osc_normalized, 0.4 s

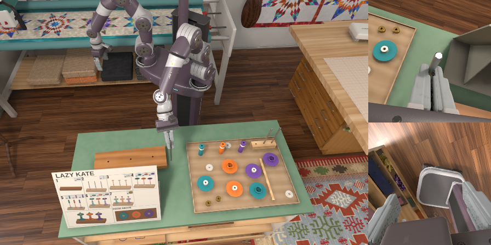R 205 -418 1031, 0 0 -100, -93 -38 0, 94. L 530 278 1095, 51 49 -71, 70 -72 1, 7. Base. Camera 993 588 2021, -53 -28 -80, -50 87 2

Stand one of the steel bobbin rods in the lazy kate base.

[0.000, 0.000, 0.000, 0.000, 0.000, 0.000, -1.00, 0.233, -0.577, 0.054, -0.003, -0.003, -0.249, 1.00, 0.000, 0.000, 0.000]
